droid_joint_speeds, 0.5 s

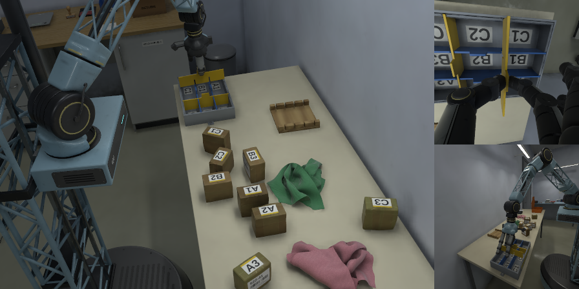R joints -45 45 21 97 -19 32 -22, 415 654 131, 2 17 -99, -12 98 17, 0, tips 0 -12 175, 30 95 176, 0 8 178, -30 106 171. Torso joints 556. Camera 502 -1017 1019, -3 79 -61, 100 -4 -9

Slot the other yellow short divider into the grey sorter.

[-0.01, 0.02, -0.01, 0.01, -0.01, -0.03, 0.01, 1.00, 0.000, 0.000, 0.000, 0.000, 0.000, 0.000, 0.000, 0.000, 0.000, 0.000, 0.000, 0.000, 0.000]
